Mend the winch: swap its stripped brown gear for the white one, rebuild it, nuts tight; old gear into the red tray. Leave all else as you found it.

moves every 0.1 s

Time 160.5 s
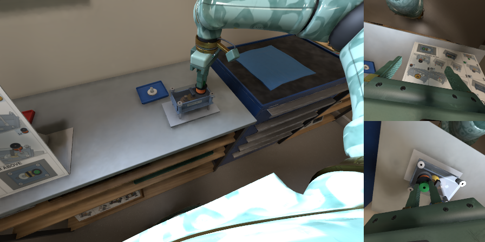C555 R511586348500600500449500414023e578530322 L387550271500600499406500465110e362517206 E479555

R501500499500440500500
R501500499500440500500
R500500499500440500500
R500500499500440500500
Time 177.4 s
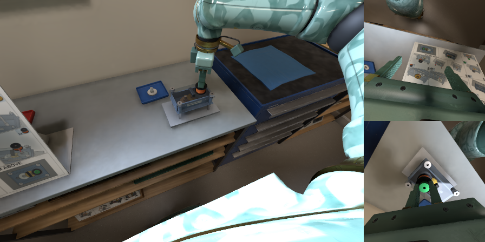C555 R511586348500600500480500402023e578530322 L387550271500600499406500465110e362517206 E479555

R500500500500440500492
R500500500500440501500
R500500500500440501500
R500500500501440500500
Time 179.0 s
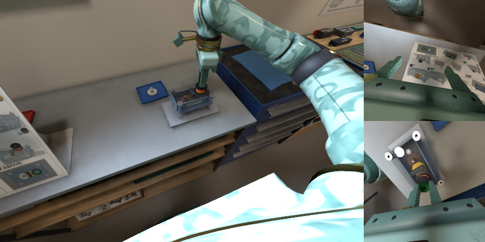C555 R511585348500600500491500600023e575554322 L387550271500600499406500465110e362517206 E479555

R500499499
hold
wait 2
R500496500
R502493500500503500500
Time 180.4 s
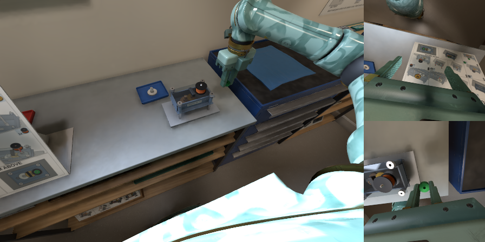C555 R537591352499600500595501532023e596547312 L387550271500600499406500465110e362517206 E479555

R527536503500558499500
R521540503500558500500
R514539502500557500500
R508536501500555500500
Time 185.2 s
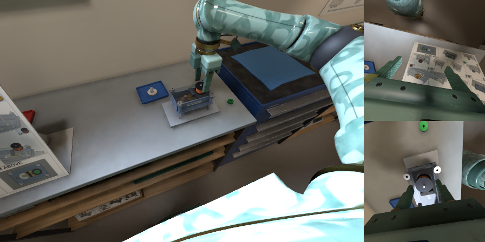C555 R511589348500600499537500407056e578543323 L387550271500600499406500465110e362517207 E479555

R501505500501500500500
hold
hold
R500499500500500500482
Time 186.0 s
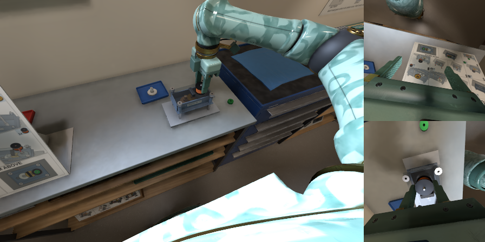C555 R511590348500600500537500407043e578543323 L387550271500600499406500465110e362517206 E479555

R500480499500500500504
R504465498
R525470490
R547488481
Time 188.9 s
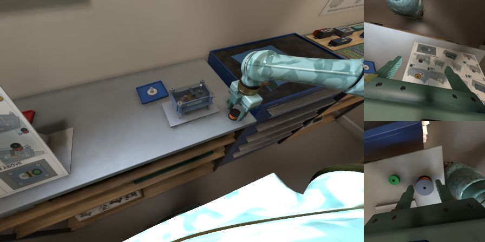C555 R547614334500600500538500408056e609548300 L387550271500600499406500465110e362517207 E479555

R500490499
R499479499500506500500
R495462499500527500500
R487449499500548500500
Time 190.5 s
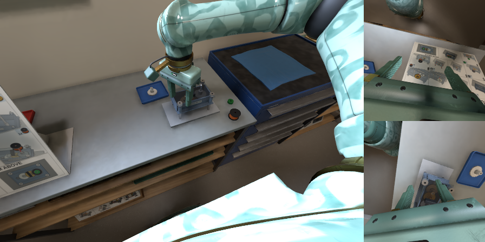C555 R491588330501600500423501563056e562524326 L387550271500600499406500465110e362517207 E479555

R500500499500502501500
hold
hold
R500511500500499500469
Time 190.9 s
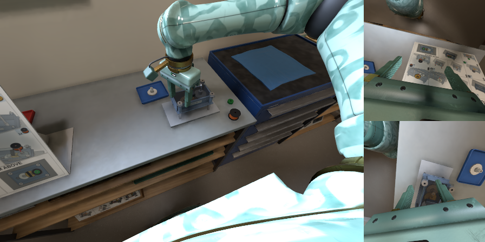C555 R491588329500600500424500565056e563525326 L387550271500600499406500465110e362517206 E479555

R500520500
R500516500
hold
hold
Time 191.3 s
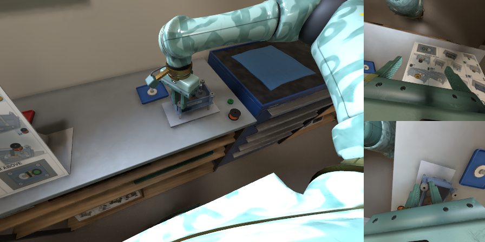C555 R491594329500600500423501564025e562528326 L387550271500600499406500465110e362517206 E479555

hold
hold
hold
R500500500500475500484
R500500500500451501500
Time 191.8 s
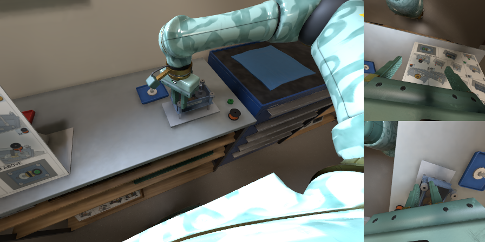C555 R491594330500600500415500553023e562529326 L387550271500600499406500465110e362517207 E479555

R500500500500441501500
R500499500501440500500
R500499500501440500500e501519501
R500499499500440500500
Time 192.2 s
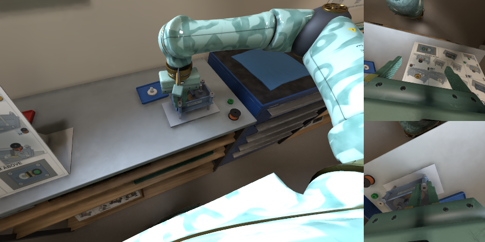C555 R491594330500600500405500468017e563536327 L387550271500600499406500465110e362517206 E479555

R500499499500440500500
R500499499500440500500
R500499500500440500500
R500499500500439500500e499519499
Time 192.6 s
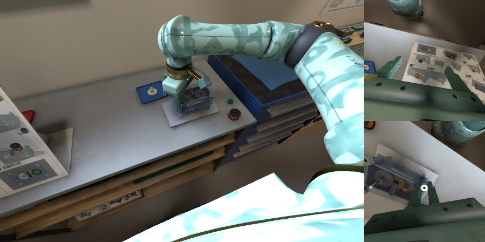C555 R491594330500600500465500406017e563543327 L387549271500600499406500465110e362517206 E479555

R500499500500440500500
R500499500500440500500
R500499500500440500500
R500499500500440500500e498520497
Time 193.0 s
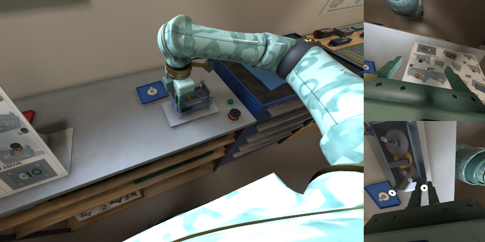C555 R491594330500600500551500414017e562550326 L387549271500600499406500465110e362517206 E479555

R500499500500440501500
R500499500500440501500
R500499500501440500500e495519496
R500499500501440500500
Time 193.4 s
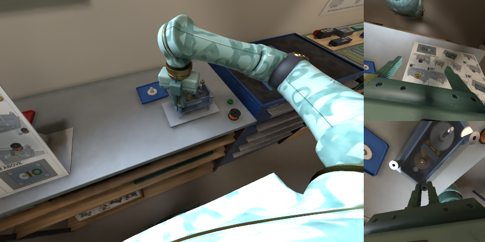C555 R491594330500600500599500486017e560559325 L387550271500600499406500465110e362517206 E479555

R500499500500440501500e497512497
R500499500500440501500e500503499
R500499500500440500500e501500500
R500499500501440500500e501500500
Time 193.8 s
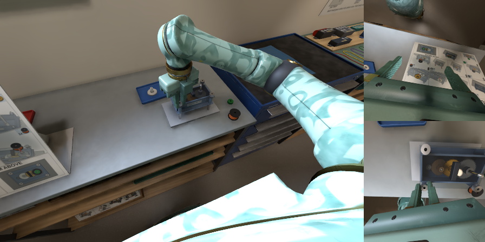C555 R491594330500600500580500559017e559561324 L387550271500600499406500465110e362517207 E479555

R500499500501440500500e501500500
R500499500500440500500e501500500
R500499500500440500500e500500500
R500499500500444500500e500502500
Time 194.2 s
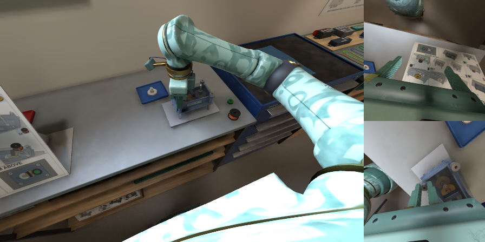C555 R491594330500600501504499600017e559562324 L387550271500600499406500465110e362517207 E479555

R500499500500464500500
hold
hold
hold
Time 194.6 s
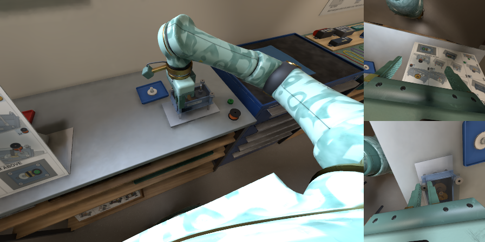C555 R491594330500600501462499593017e559562324 L387550271500600499406500465110e362517207 E479555

R500499500500525500510
R500499500500549500508
R500500499500559500500
R500500499500560500500
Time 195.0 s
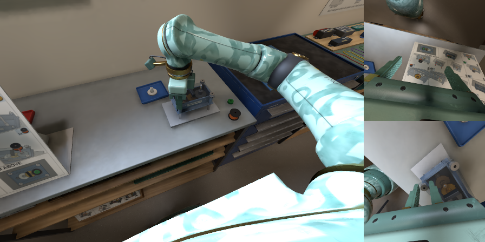C555 R491594330500600501518499598025e561556325 L387550271500600499406500465110e362517206 E479555

R501499499500560501500
R500499499500560501500e504485502
R500499500500560500500
R500499500499560500500
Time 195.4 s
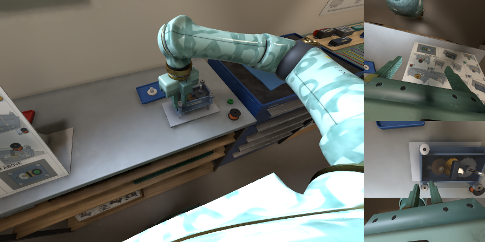C555 R491594330500600501588500547025e562549326 L387550271500600499406500465110e362517207 E479555

R501499499500560500500
R501499499500560500500
R500499500500560500500
R500500500500560500500
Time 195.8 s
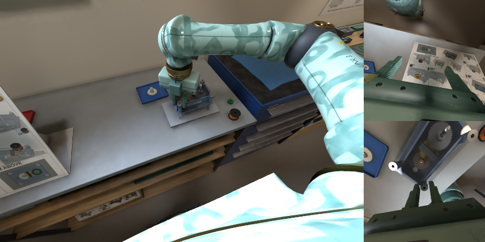C555 R491594330500600500592500461025e563541327 L387550271500600499406500465110e362517207 E479555

R500500500500560500500
R500499499500560501500
R500499499500560501500
R501499499499560500500
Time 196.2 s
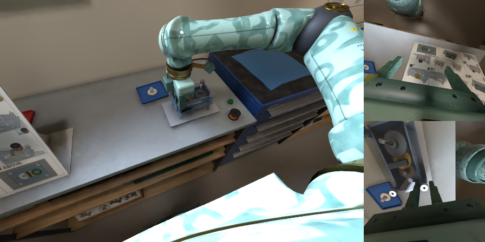C555 R491594329500600501538501407025e563534327 L387550271500600499406500465110e362517206 E479555

R500499500499560500500
R500499500500560500500
R500499500500560500500e498488499
R501499500500560500500 Le501497499
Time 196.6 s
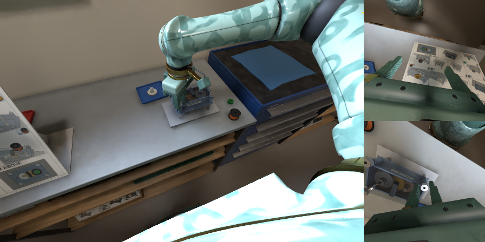C555 R491594329500600500452500412025e562527326 L387550271500600499406500465110e362517207 E479555

R501499500500560500500
R500499499500560500500
R500500499500560501500
R500500500500560501500
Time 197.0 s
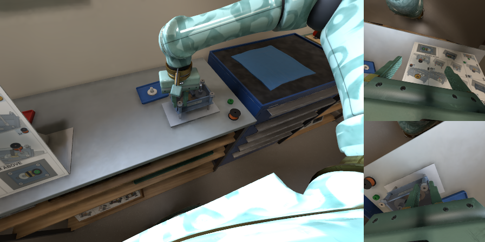C555 R491594329500600500402500483025e560520325 L387550271500600499406500465110e362516206 E479555

R500499499499560500500
R500499499499556500500
R500499500500536500500
hold
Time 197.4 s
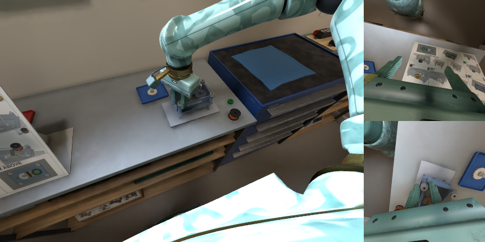C555 R491594329500600500423500563025e558513323 L387550271500600499406500465110e362516206 E479555

hold
hold
R501500499500475500484
R501500499500450500500
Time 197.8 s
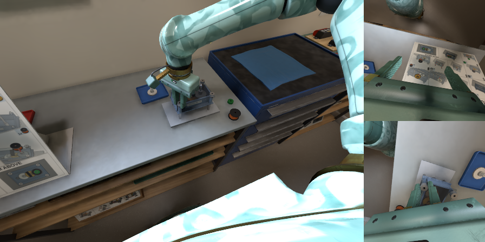C555 R491594329500600500421500561019e559514323 L387550271500600499406500465110e362516206 E479555

R500500499500440500500
R500500499500440500500
R500500499500440500500
R500500499500440500500
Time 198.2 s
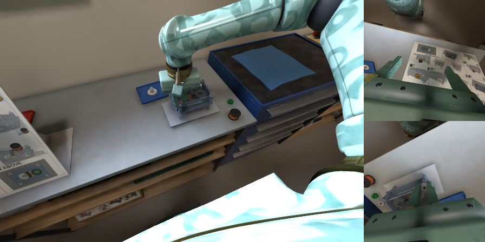C555 R491594329500600500405500469016e561522325 L387550271500600499406500465110e362516206 E479555

R501500499500440500500
R501500499500440500500
R501500499500439500500
R500500499500440500500
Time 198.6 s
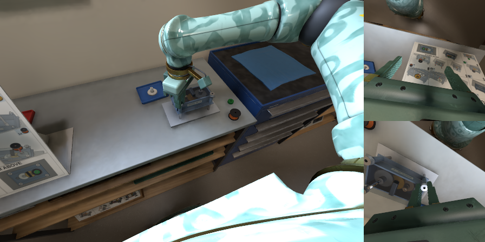C555 R491594329500600500455500411016e563529326 L387550271500600499406500465110e362516206 E479555

R500500499500440500500
R500500499500440500500
R501500499500440500500
R501500499500440500500
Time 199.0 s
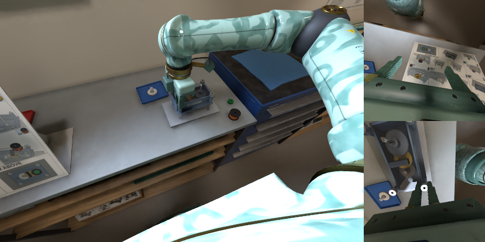C555 R491594329500600500551500414016e563536327 L387550271500600499406500465110e362516206 E479555

R501500499500440500500
R500500499500440500500
R500500499500440500500
R500500499500440500500
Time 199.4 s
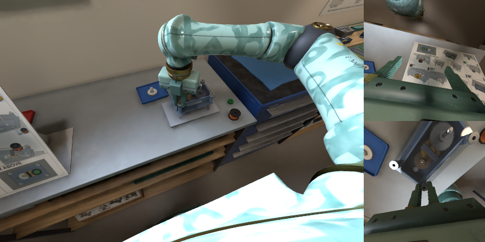C555 R491594330500600500599500486016e563543327 L387550271500600499406500465110e362516206 E479555

R500500499500440500500
R500500499500439500500
R500500499500440500500
R500500499500440500500e497521497
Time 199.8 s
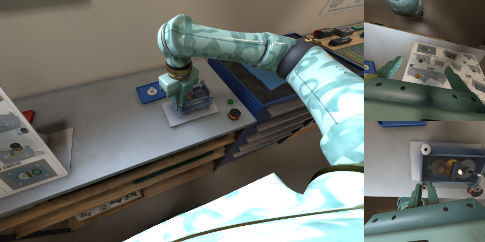C555 R491594330500600500580500560016e562550326 L387550271500600499406500465110e362516206 E479555

R500500499500440500500
R500500499500440500500
R500500499500440501500
R500500499500444500500e495520495
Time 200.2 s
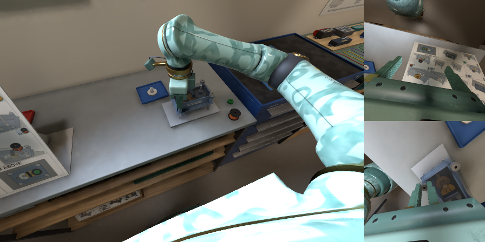C555 R491594330500600501493499600016e560558325 L387550271500600499406500465110e362517206 E479555

R500500499500465500500
R500500499500487500500
hold
hold
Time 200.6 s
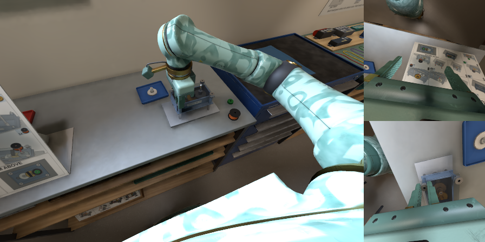C555 R491594330500600501462499593016e559562324 L387550271500600499406500465110e362517206 E479555

R500500499500524500510
R500500499500549501509
R500499500500560501500
R501499500500561500500
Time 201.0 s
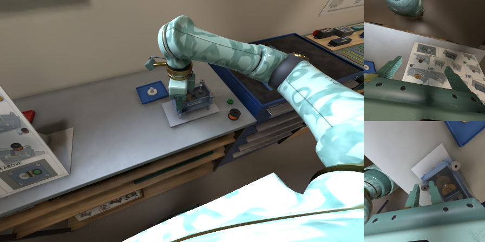C555 R491594330500600501518499598025e561556325 L387550271500600499406500465110e362517206 E479555

R501499500499560500500e504483503
R500499500500560501500
R500499500500560500500
R500499499500560500500
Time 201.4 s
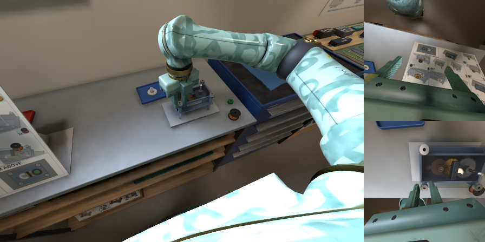C555 R491594330500600501582500557025e563549326 L387550271500600499406500465110e362517206 E479555

R500499499500560500500
R500499500500560500500
R501499500500560500500
R501499500500560501500
